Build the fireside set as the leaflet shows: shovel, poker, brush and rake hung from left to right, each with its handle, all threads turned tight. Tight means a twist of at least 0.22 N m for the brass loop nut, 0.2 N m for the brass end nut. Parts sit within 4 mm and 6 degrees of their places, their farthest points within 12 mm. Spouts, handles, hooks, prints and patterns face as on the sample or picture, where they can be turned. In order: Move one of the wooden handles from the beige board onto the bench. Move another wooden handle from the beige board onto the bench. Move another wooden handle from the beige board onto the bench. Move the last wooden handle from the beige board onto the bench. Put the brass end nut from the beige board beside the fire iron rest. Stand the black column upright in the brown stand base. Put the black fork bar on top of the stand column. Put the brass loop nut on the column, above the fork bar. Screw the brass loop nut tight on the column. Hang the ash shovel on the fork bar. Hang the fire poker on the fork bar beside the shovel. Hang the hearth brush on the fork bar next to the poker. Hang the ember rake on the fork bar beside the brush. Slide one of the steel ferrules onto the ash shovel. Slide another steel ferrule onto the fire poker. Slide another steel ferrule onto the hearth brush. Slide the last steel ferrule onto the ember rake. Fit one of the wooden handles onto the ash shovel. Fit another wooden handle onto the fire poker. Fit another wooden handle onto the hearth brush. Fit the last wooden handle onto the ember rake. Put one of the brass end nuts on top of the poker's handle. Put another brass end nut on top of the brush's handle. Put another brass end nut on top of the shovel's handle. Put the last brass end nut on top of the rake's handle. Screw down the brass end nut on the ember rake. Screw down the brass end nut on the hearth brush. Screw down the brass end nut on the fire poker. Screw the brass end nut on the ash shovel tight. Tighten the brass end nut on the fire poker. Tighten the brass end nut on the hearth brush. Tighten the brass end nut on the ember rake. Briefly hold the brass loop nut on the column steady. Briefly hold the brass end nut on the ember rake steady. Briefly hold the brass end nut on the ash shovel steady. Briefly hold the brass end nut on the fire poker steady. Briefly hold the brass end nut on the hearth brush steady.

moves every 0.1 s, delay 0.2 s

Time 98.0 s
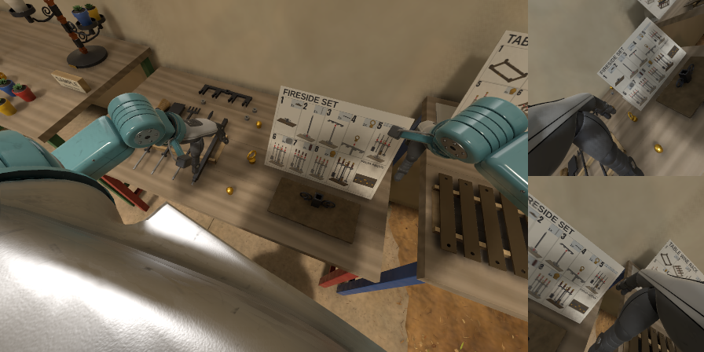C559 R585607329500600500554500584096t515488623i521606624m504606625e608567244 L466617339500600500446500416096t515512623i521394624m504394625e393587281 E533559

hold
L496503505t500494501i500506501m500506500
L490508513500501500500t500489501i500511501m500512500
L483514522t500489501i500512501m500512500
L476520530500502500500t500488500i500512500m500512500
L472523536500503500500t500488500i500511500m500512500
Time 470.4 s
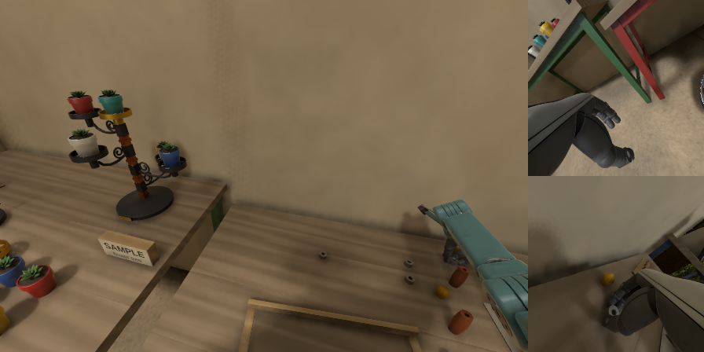C531 R649643366500600500600500506016t515529625i521560625m504561626e599583296 L404681190500600500527500404049t515485624i521421626m504421625e455585146 E485531

hold
hold
R500490499
R500477498
R498464491t500508498i500496499e520503480
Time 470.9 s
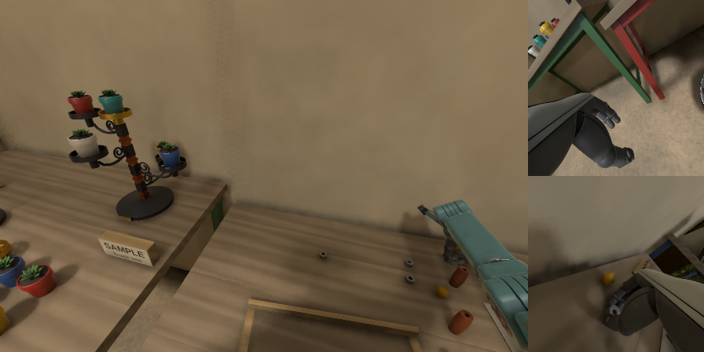C531 R649643366500600500600500506014t515531624i521559625m504561625e599583296 L404681190500600500527500404049t515485624i521421626m504421625e455585146 E485531

R495457483500499500500
R488453483500497500500
R483451490500495500500t500510497i499495498
R478451500500492500500t500512497i499494498m501494497
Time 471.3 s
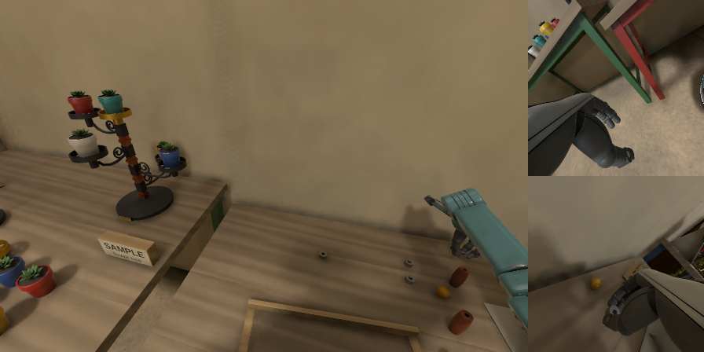C531 R648630362500600500600500506014t515531624i521559625m504561626e606584289 L404681190500600500527500404049t515485624i521421626m504421625e455585146 E485531

R476451508500490500500
R475451513500489500500
R475451514500489500500
R476451513500489500500
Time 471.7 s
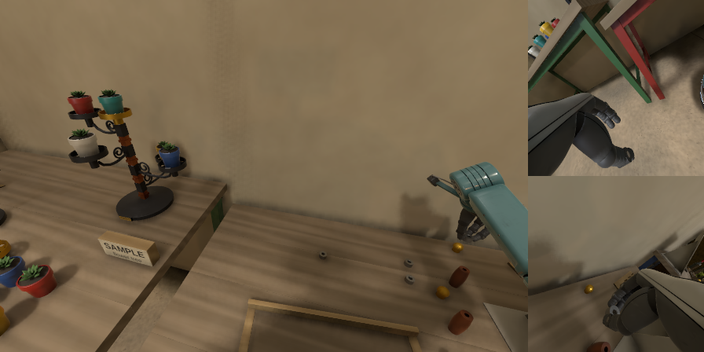C531 R639609361501600501599499517014t515531624i521559625m504561625e610582286 L404681190500600500527500404049t515485624i521421626m504421625e455585146 E485531

R476452513500489500500
R476452513500489500500
R475452514500489500500
R475452514501489500500
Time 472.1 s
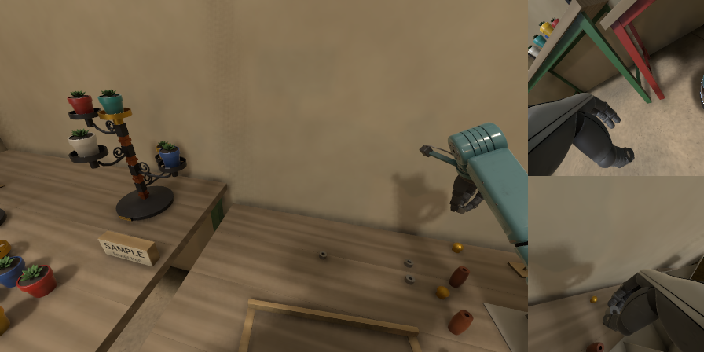C531 R629589367501600501594498533014t515531624i521559625m504561625e608575293 L404681190500600500527500404049t515485624i521421626m504421625e455585146 E485531

R475452514501489500500t499508498i500497499m500495498
R476452513501489500500
R476452513501489500500t499510497i500496499
R475453513500489500500t500511497i500495499m501494498e482465516
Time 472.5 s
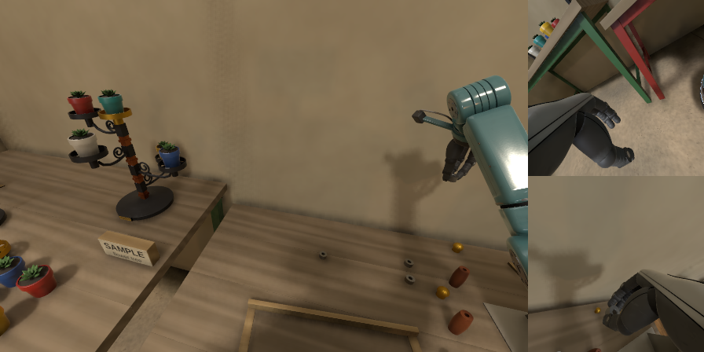C531 R618568373501600502588498548014t515531624i521559625m504561625e602564302 L404681190500600500527500404049t515485624i521421626m504421625e455585146 E485531

R475452513500489500500t500513496i499494498e481462514
R476452513501489500500
R476452514501489500500t500510497i499496498
R476454513501490499500t500508498i500498499
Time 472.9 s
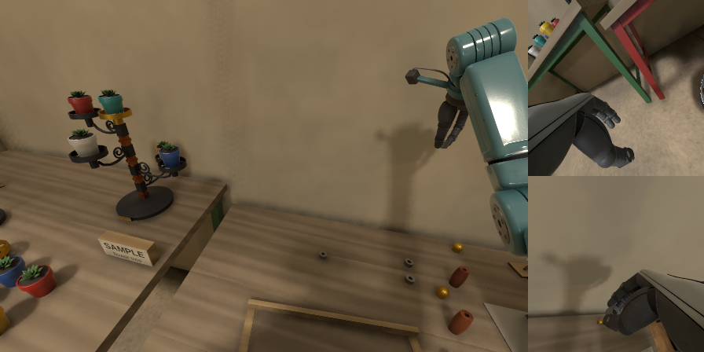C531 R608548379501600503579498561014t514531624i521558625m504562626e595549309 L404681190500600500526500404049t515485624i521421626m504421625e455585146 E485531

R478457512501490499500t501508498
R483466509501492500500
R488477506501495500500i500497499
R494489503
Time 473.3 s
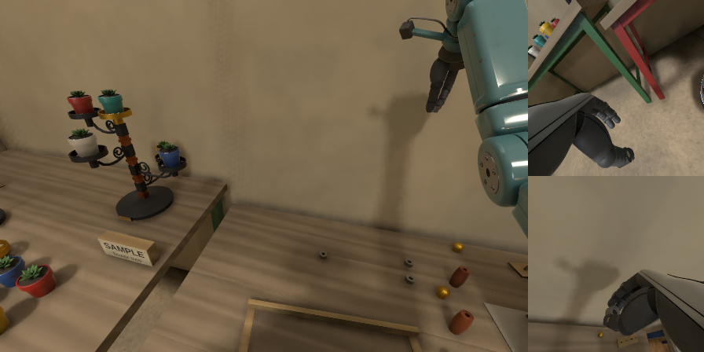C531 R598528384501600503569497573014t514531624i521559625m504562626e584531312 L404681190500600500527500404049t515485624i521421626m504421625e455585146 E485531

R498496502
hold
hold
hold
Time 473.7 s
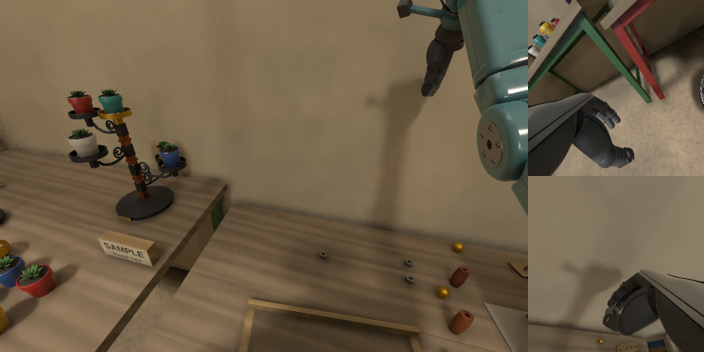C531 R595522386501600504565496576014t515531624i522559625m504562626e579523312 L404681190500600500527500404049t515485624i521421626m504421625e455585146 E485531

B499503494
B496508484
B493513473
B490519462
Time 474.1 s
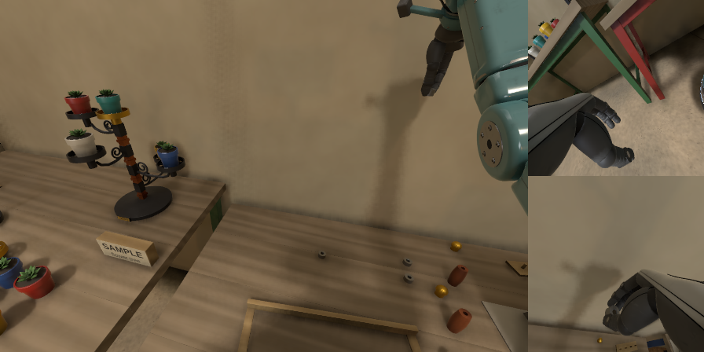C531 R595522386501600504565496576014t515531624i522559625m504562626e579523312 L404681190500600500527500404049t515485624i521421626m504421625e456585146 E485531

B488524452
B487528443
B486532436
B484535430
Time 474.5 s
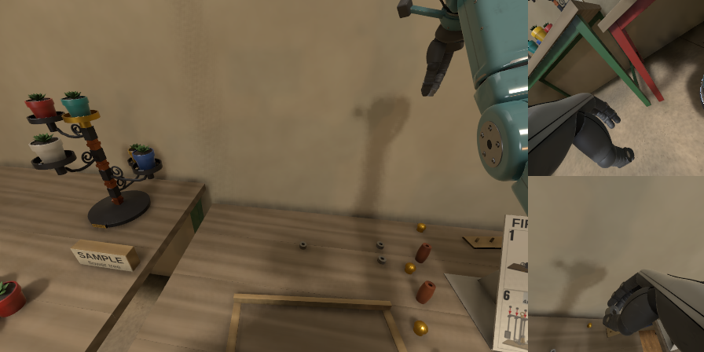C531 R595522386501600504565496576014t515531624i522559625m504562626e578523314 L404681190500600500527500404049t515485624i521421626m504421625e457585146 E485531

B483537426
B483538423
B483539422
B483539423
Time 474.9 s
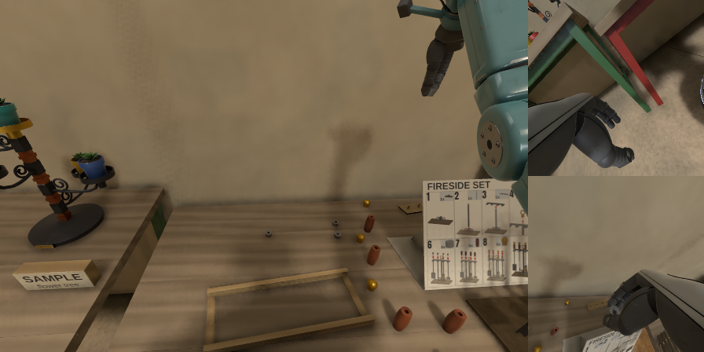C531 R595522386501600504565496576014t515531624i522559625m504562626e577523315 L404681190500600500527500404049t515485624i521421626m504421625e458585146 E485531

B483537426
R500500500 B484535430
B485532436
B487528443
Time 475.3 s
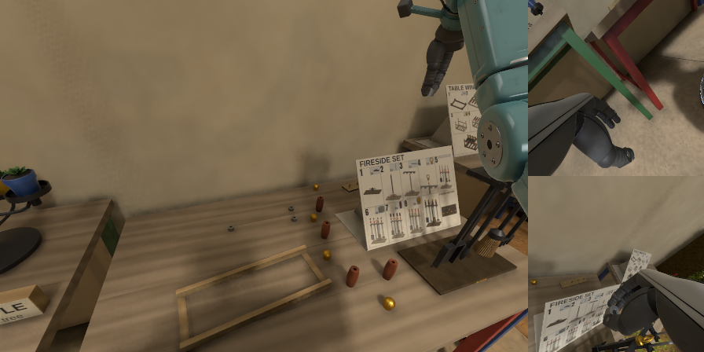C531 R595522386501600504565496576014t515531624i522559625m504562626e578523315 L404681190500600500526500404049t515485624i521421626m504421625e458585146 E485531

B489524452
B491519461
B493513472
B496508483
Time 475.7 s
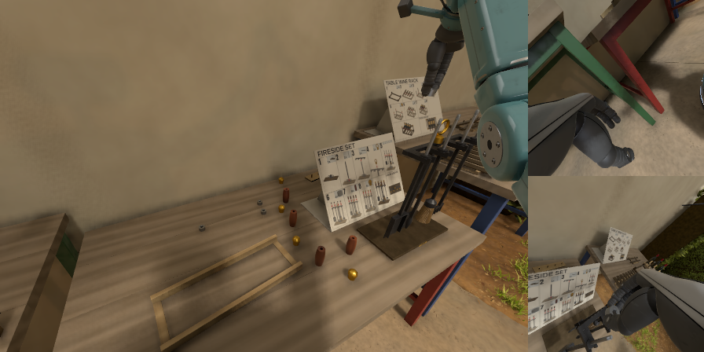C531 R595522386501600504565496576014t515531624i522559625m504562626e578523314 L404681190500600500526500404049t515485624i521421626m504421625e456585146 E485531

hold
hold
hold
hold
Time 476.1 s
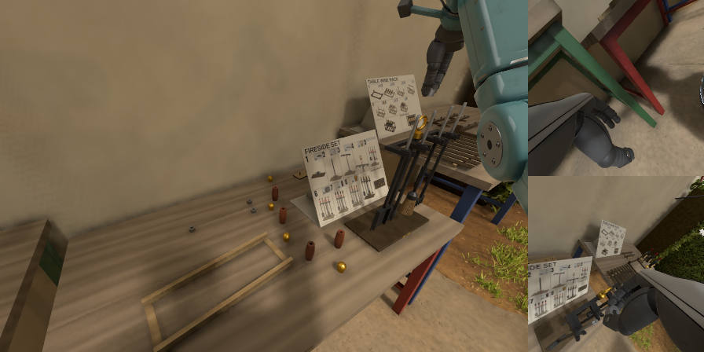C531 R595522386501600504565496576014t515531624i522559625m504562626e579523312 L404681190500600500526500404049t515485624i521421626m504421625e455585146 E485531

hold
hold
R500501500
R500506498
R500513498i499498500m500493497
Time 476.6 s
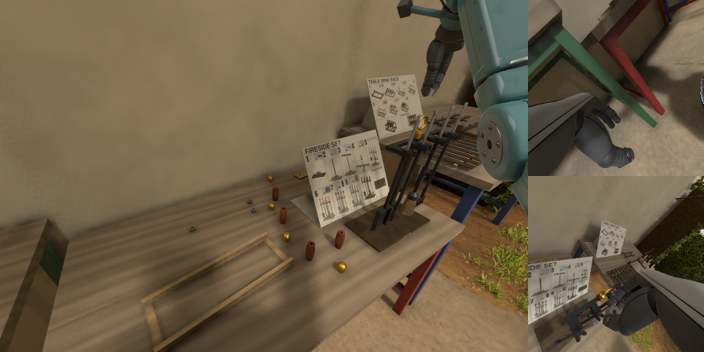C531 R595522386501600504565496576014t515531624i522559625m504562626e579523312 L404681190500600500527500404049t515485624i521421626m504421625e455585146 E485531

R500516499
R500515500
R500509500500500501500
R500503500
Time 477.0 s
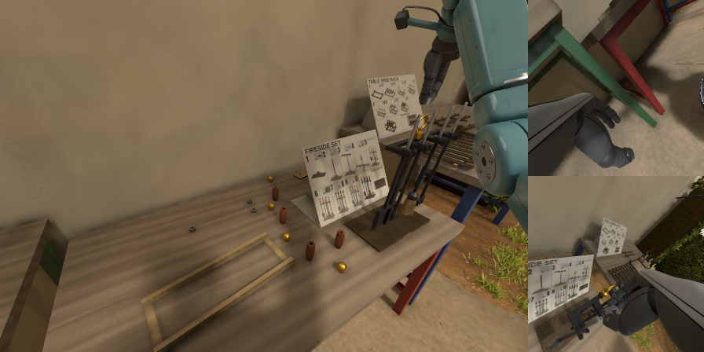C531 R595527385501600504565496576014t515531624i521559625m504561625e582529313 L404681190500600500527500404049t515485624i521421626m504421625e455585146 E485531

hold
hold
R498506500499500499500
R497512501499500498500
R498514501499500498500
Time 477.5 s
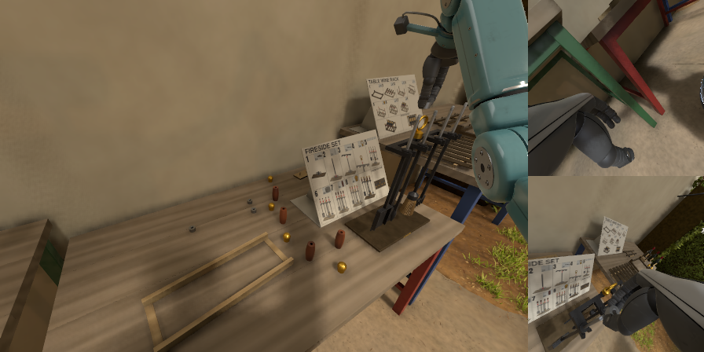C531 R595529385500600504565496576014t515531624i521559625m504561625e583532313 L404681190500600500527500404049t515485624i521421626m504421625e455585146 E485531

R499511500
R500508500
R500507500
hold
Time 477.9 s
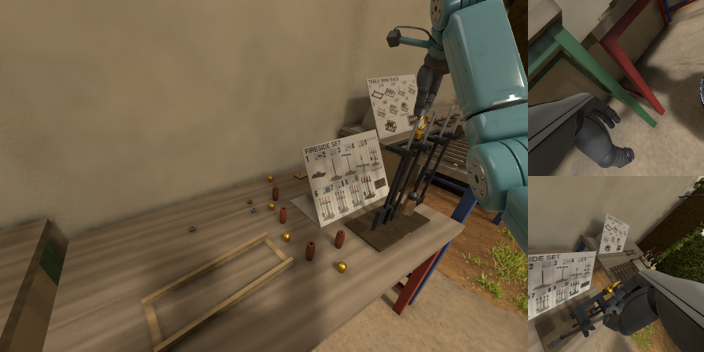C531 R594533385503600503565496576014t515531624i521559625m504561625e583536313 L404681190500600500527500404049t515485624i521421626m504421625e455585146 E485531

hold
hold
R500510500
R500520500
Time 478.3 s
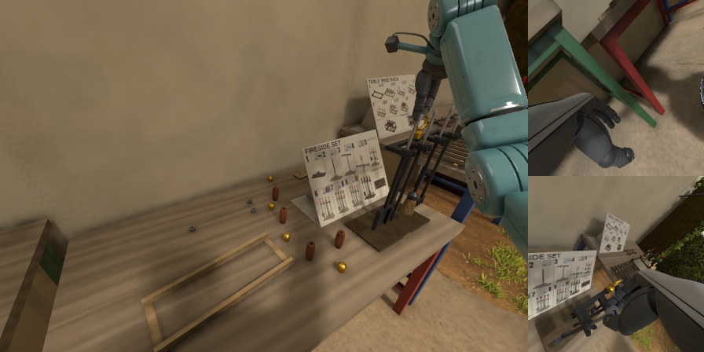C531 R594535385503600503565496576014t515531624i521559625m504561625e584538313 L404681190500600500526500404049t515485624i521421626m504421625e455585146 E485531

R500528501
R500531501
R500531500
R500527500
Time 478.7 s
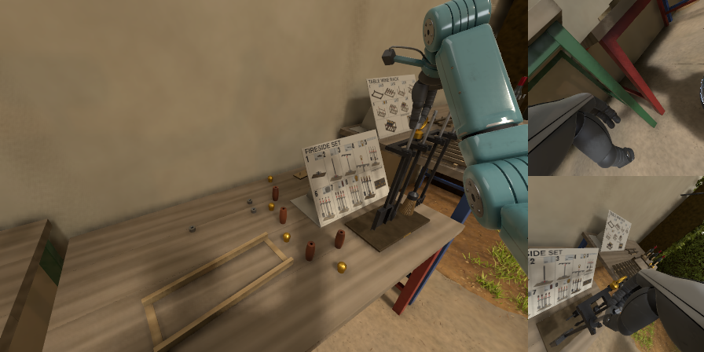C531 R594542386503600503565496576014t515531624i521559625m504561625e586545313 L404681190500600500527500404049t515485624i521421626m504421625e455585146 E485531

R500521501
R500515500t500506498i500498499m500495497
R499508500t500502500i500499500m500498500
Rt500499500i500501500m500501500
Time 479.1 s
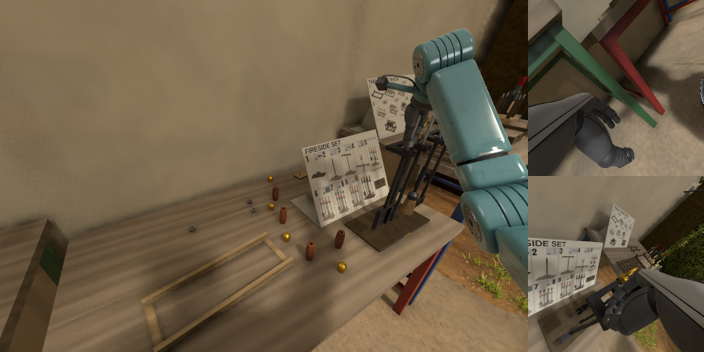C531 R594554386503600503565496576014t515531624i521559625m504561625e588554312 L404681190500600500527500404049t515485624i521421626m504421625e455585146 E485531

Rt500498500i500501500
Rt500498500i500502500m500501500
Rt500497500i500503500m500502500
Rt500495500i500507500m500505500
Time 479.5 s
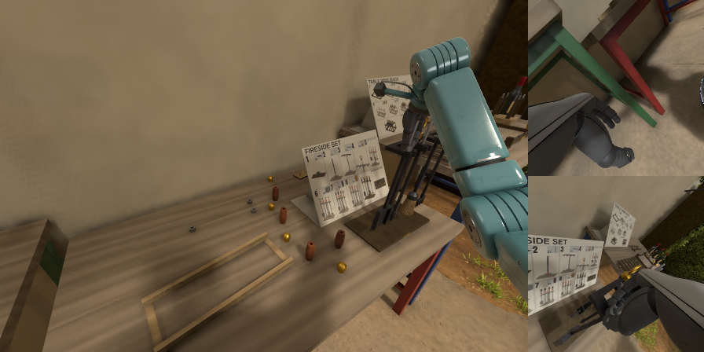C531 R594556386503600503565496576017t515530624i521560626m504564626e589556312 L404681190500600500526500404049t515485624i521421626m504421625e455585146 E485531

Rt500492500i500511500m501510499
Rt500494500m500507499
Ri500505500
hold
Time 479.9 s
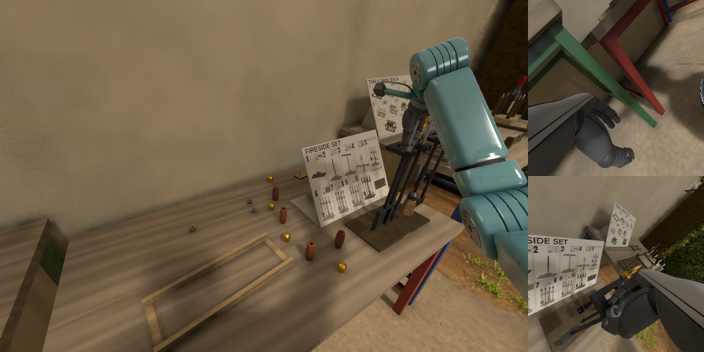C531 R594556386503600503565496576029t515525624i521568626m504569626e589556312 L404681190500600500527500404049t515485624i521421626m504421625e455585146 E485531

hold
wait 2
R501489500
R500477499
R499463499
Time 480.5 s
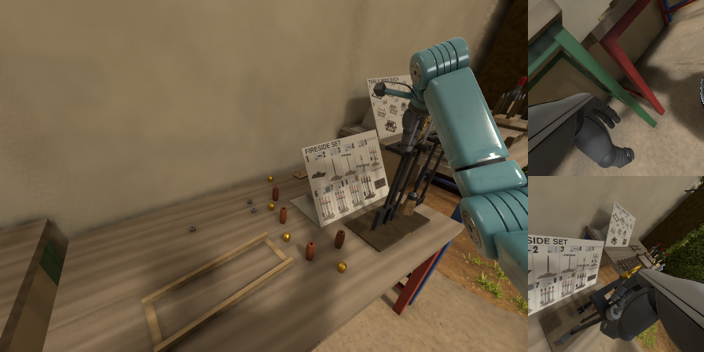C531 R594556386503600503565496576036t515521624i521572626m504573625e589555312 L404681190500600500527500404049t515485624i521421626m504421625e455585146 E485531

R499455499
R500450499
R500453498500500499500t501498500i500502500m500502500
R500463499
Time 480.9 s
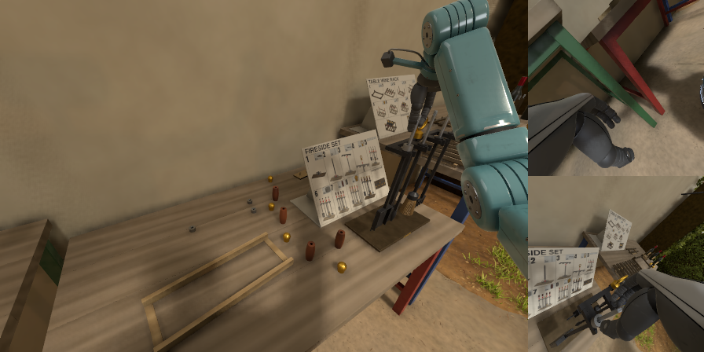C531 R594539386503600503565496576036t515521624i521572626m504573625e585544313 L404681190500600500527500404049t515485624i521421626m504421625e455585146 E485531

R500475500t500498500
R500487500t500499500
hold
hold
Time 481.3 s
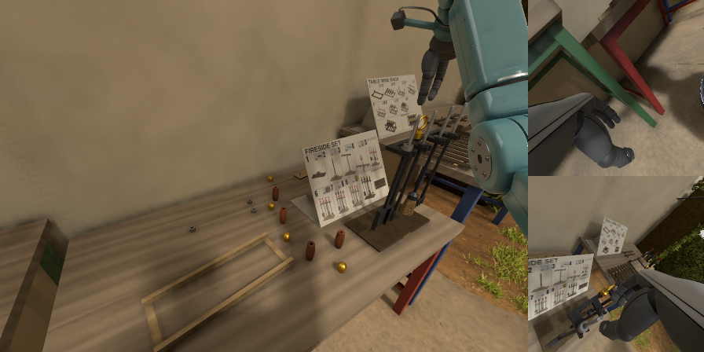C531 R594525385503600503565496576040t515519624i521574626m504575625e580529313 L404681190500600500527500404049t515485624i521421626m504421625e455585146 E485531

hold
B501499504
B505495514
B511491528
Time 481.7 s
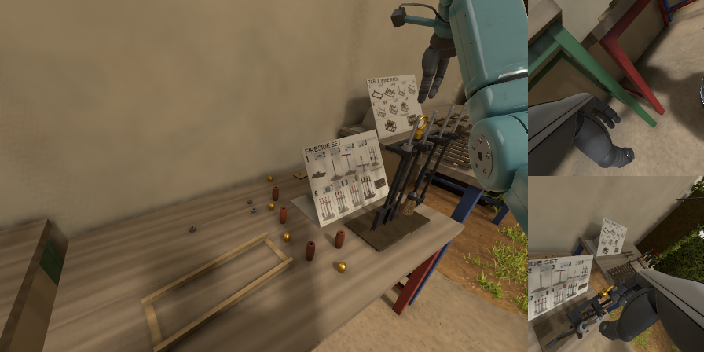C531 R594525385503600503565495576040t515519624i521574626m504575625e580528313 L404681190500600500527500404049t515485624i521421626m504421625e455585146 E485531

B517486542
B522483554
B525480564
B527479570
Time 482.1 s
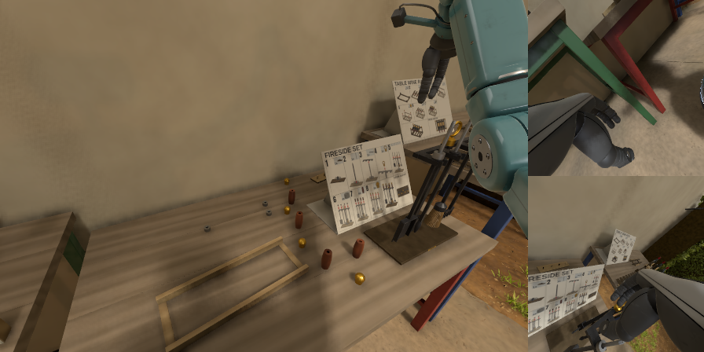C531 R594525385503600503565495576040t515519624i521574626m504575625e581528310 L404681190500600500526500404049t515485624i521421626m504421625e453585146 E485531

B528478572
B528478570
B527479566
B524482560
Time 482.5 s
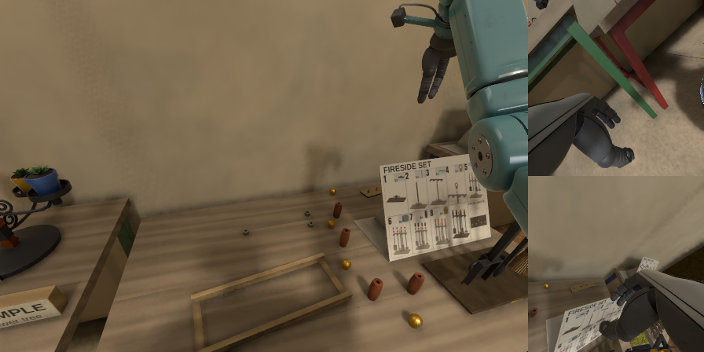C531 R594525385503600503565496576040t515519624i521574626m504575625e582528309 L404681190500600500527500404049t515485624i521421626m504421625e453585146 E485531

B519485550
B514489537
B508493522
B503497508
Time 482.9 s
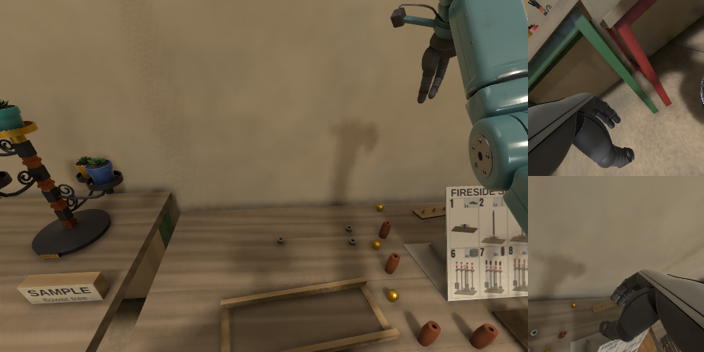C531 R594525385504600503565496576040t515519624i521574626m504575625e581527311 L404681190500600500527500404049t515485624i521421626m504421625e454585146 E485531

hold
hold
hold
hold
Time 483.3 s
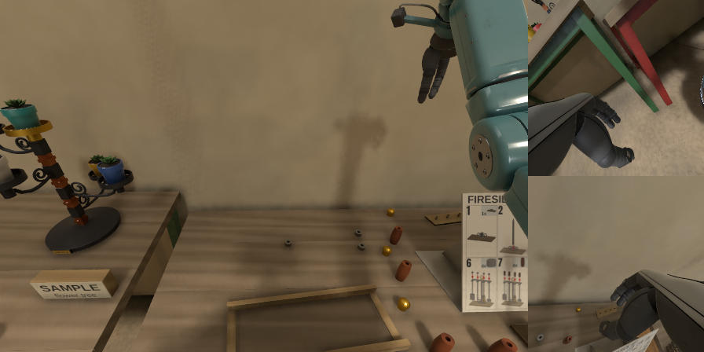C531 R594525385503600503565495576040t515519624i521574626m504575625e579528313 L404681190500600500527500404049t515485624i521421626m504421625e455585146 E485531

hold
R499510499500501500500
R498522499500503500500
R497535500500505500500
R496543499499506501500
